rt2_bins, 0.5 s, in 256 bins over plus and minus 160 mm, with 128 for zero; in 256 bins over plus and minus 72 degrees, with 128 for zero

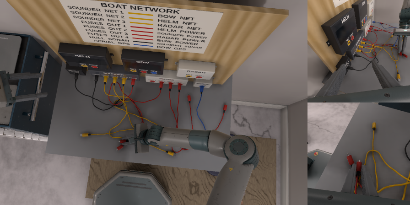R 456 32 23, -10 58 -81, 98 18 0, 15. L 631 379 266, 36 -72 -59, -89 -45 0, 77. Base. Camera 394 -110 1271, 21 2 -98, 11 -99 0

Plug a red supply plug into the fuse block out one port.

0 127 127 146 128 128 128 255 128 128 128 128 128 128 101 128 128 128
